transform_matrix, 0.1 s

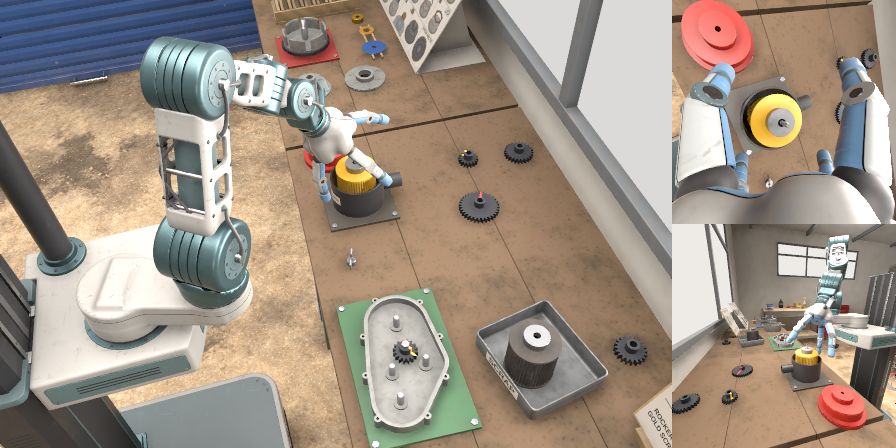R 527 238 129, 46 23 -86, 45 -89 0, 160, tips 0 -91 158, 98 0 156, 0 90 158, -98 0 156. Camera 305 -727 1024, 12 66 -74, 96 -25 -7
matrix: 0.766 0.451 0.459 0.527 0.389 -0.893 0.228 0.238 0.512 0.003 -0.859 0.129; gripper: 0.160; thumb: 0.000 -0.091 0.158; index: 0.098 0.000 0.156; middle: 0.000 0.090 0.158; ring: -0.098 0.000 0.156

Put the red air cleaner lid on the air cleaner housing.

thumb: 0.000 -0.094 0.158; index: 0.094 0.000 0.157; middle: 0.000 0.093 0.157; ring: -0.094 0.000 0.157
